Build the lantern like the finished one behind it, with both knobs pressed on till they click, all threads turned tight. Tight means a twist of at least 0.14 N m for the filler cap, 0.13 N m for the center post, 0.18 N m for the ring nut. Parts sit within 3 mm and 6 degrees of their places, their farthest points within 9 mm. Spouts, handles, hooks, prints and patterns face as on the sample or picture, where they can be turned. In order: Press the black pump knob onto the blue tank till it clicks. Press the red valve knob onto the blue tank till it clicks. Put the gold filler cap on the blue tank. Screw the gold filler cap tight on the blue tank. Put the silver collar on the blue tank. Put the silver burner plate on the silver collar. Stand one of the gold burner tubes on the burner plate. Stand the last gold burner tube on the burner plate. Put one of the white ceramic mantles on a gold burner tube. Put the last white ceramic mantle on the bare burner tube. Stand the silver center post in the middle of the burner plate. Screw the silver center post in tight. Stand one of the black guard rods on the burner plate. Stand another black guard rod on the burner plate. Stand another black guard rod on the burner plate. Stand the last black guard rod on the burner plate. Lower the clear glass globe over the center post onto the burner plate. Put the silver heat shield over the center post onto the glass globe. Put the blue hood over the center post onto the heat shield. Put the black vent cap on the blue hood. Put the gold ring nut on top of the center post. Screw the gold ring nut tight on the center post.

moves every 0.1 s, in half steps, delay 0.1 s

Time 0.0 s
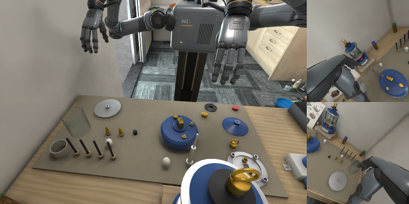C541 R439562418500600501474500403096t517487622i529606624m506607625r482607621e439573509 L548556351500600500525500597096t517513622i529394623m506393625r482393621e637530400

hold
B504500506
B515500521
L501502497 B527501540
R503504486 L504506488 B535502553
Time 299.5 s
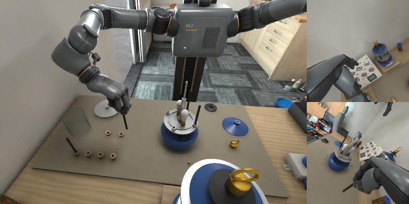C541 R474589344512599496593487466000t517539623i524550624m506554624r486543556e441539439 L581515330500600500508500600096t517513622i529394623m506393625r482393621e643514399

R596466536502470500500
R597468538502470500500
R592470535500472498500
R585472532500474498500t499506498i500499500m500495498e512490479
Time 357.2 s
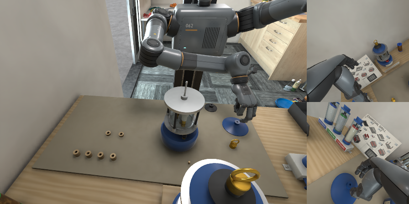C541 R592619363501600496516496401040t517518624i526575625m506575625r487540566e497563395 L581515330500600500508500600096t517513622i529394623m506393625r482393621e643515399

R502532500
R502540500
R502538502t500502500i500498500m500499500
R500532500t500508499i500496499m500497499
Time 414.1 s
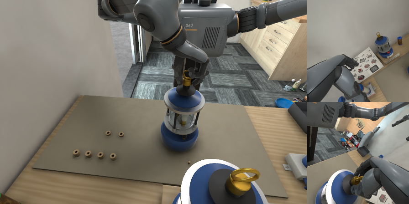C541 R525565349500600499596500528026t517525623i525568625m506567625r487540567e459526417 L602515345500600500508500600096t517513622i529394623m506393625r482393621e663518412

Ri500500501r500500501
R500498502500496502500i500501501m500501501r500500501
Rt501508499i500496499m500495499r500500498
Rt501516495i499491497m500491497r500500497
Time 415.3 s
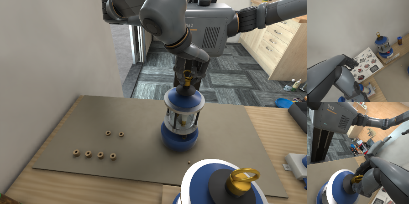C541 R525566349500600500590500543015t517532623i525565625m506561624r487540563e465528412 L602515345500600500508500600096t517513622i529394623m506393625r482393621e663518412

R500500502500574500500r500500497
R501500504498590498500r500500497
R501500504498594498500e452472570
R502500502500594500500t504518494r500501498
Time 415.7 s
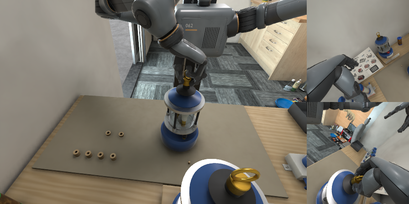C541 R525566349500600500599500490014t516531623i525564625m506560623r487540559e456525421 L602515345500600500508500600096t517513622i529394623m506393625r482393621e663518412

R504500501500592500500
R504500501500594500500
R505500503498594498500m500494498r500501499
R505500503498594500500e502474520
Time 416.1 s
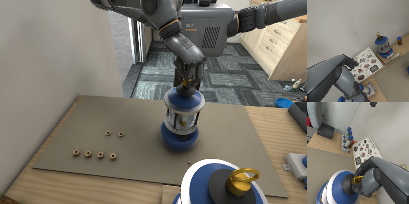C541 R525566349500600501570501428015t516531623i525564624m506560623r487541558e450519433 L602515345500600500508500600096t517513622i529394623m506393625r482393621e663518412

R506500501498594500500
R506502501498594500500r500501499
R506502499500594500500e536474467
R505500497500596502500
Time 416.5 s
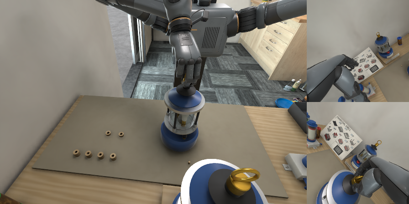C541 R525566350501600500507500400015t515531623i525564625m506560624r486542557e452515435 L602515345500600500508500600096t517513622i529394623m506393625r482393621e663518412

R505500497500594502500
R505500497498594502500e570470447
R505500495498596502500t506519494
R505500495500596502500
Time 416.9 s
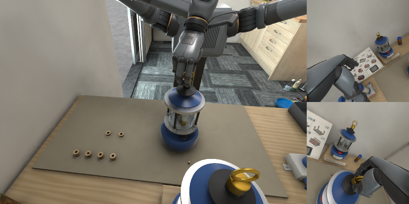C541 R525566350501600500441500419015t515531623i525564625m506560624r486543557e463508425 L602515346500600500508500600096t517513622i529394623m506393625r482393621e663518412

R505500495500588502500t504514496i499493498m500495498e580484453
R503500495501554504500t501505499i500497499m500498499
R503500495500520502500t499499500i500501500m500501500
Rt500499500i500501500m500501500
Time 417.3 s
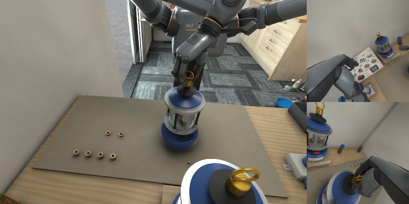C541 R526566349500600499409500458016t515531623i525565625m506561624r486543557e477505417 L603515345500600500508500600096t517513622i529394623m506393625r482393621e663518412

Rt500498500i500502500m500502500
Rt500498500i500502500
R502500498t500496500i500503500m500503500
Rt501496500
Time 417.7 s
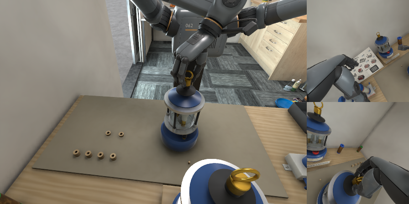C541 R526566349500600499409500459022t515528623i525567625m506564624r486543557e478505416 L602515345500600500508500600096t517513622i529394623m506393625r482393621e663518412

Rt501498500m500502499
Rm500501499
hold
Rm500501500r500499503
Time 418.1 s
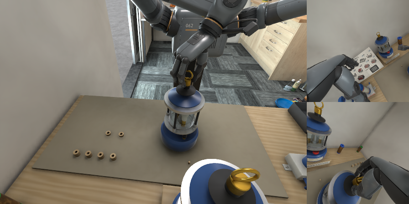C541 R526566349500600500409500459026t516525623i526569625m506567624r486543557e478505416 L602515345500600500508500600096t517513622i529394623m506393625r482393621e663518412

Rt501500500m500502501r500499505 L500500500
Rt501499500r500499505
Rr500499506
Rr500499505
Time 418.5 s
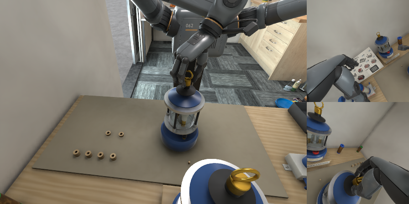C541 R526566349500600500409500459028t516525623i526569625m506569624r487542561e478505416 L602515345500600500508500600096t517513622i529394623m506393625r482393621e663518412

Rr500499504
hold
R500500500502472500500
R500500502502434500500
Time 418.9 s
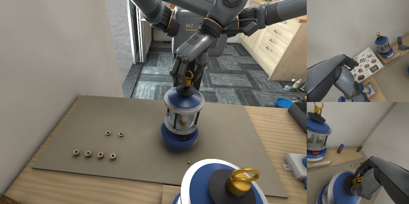C541 R526566349500600500410500456028t516525623i526569625m506569625r487540566e478505416 L602515345500600500508500600096t517513622i529394623m506393625r482393621e663518412

R499500504500412500500e430512543
R497498505500406500500
R498500502500404500500
R500500500500404498500
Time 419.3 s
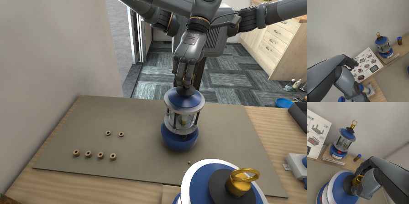C541 R526566350499600501454500411028t516524623i526569625m506569625r487540566e465508424 L602515345500600500508500600096t517513622i529394623m506393625r482393621e663518412

R500500500500406498500e444528552
R498500500500406498500
R498498502500406500500
R498498500500406500500
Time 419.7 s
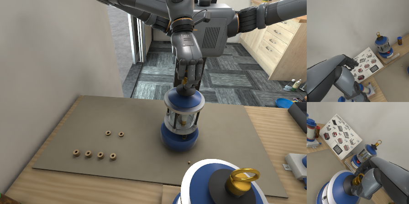C541 R525566350499600500523501403028t516524623i526569625m506569625r487540566e453514434 L602515345500600500508500600096t517513622i529394623m506393625r482393621e663518412

R498498498502408498500
R499500496502410498500e502514483
R500500498500408500500
R500498498500406500500
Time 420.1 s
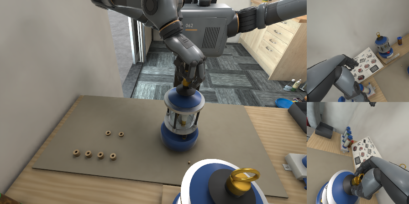C541 R525566350499600500580501439028t516524623i526569625m506569625r487540566e450518434 L602515345500600500508500600096t517513622i529394623m506393625r482393621e663518412

R500498498502404500500
R502500500502406500500i500499500e540524432
R502500500500404500500t500501500m500499500
R502500498500404502500t501508499i500496499m500496499r500500499
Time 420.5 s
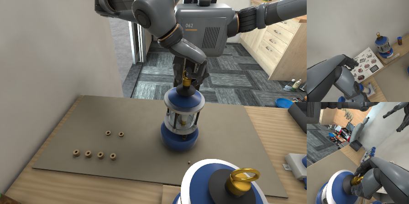C541 R525565349500600500600500506028t516524623i525569625m506569625r487540566e456524422 L602515345500600500508500600096t517513622i529394623m506393625r482393621e663518412

R500500500502430502500t500502500i500498500m500499500r500500501e552514447
R500500500502468502500t501508499i500495499m500496499r500500499
R498500502500492502500t500498501i500501501m500501501r500500501
Rt500497500i500501500
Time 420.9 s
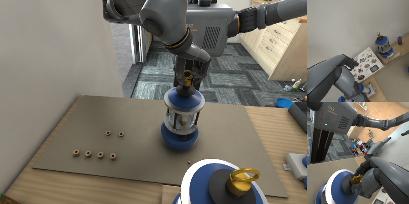C541 R525566349500600500589500545020t517529623i525565624m506566624r487540566e465527412 L603516345500600500508500600096t517513622i529394623m506393625r482393621e663518412

R498500502m500496500
Rt500498500m500495500
Rm500495500
Rm500495500
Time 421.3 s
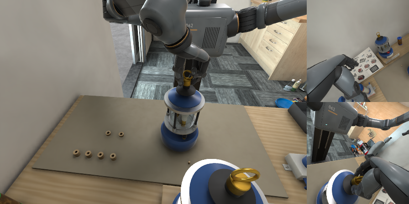C541 R525566349500600500589500545023t517525623i525567624m506563625r487540567e465527412 L602515345500600500508500600096t517513622i529394623m506393625r482393621e663518412

Rm500495500
Ri500501500m500499499
Rt501508498i500497499m500497498r500500499
Rt501515496i499493498m500494496r500500497
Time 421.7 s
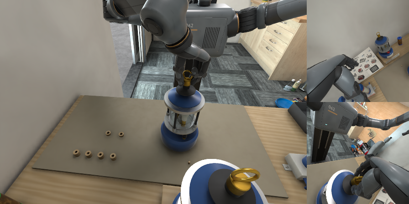C541 R525566349500600500589500545022t517525623i525567624m506560625r487540567e465527412 L602515345500600500508500600096t517513622i529394623m506393625r482393621e663518412

Rt502519495i499491498m500491496
Rt501510498i500496500m500494498r500500497
Ri500496499m500493498r500500497
Ri500495499r500500497
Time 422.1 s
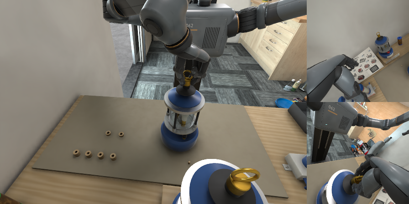C541 R525566349500600500589500545016t517530623i525565624m506560624r487540563e465527412 L602515345500600500508500600096t517513622i529394623m506393625r482393621e663518412

R500500500500524500500r500500497
R500500500498562500500m500494497r500500497
R498500502498588500500e443476566
R499500504500594498500t501511497r500501497
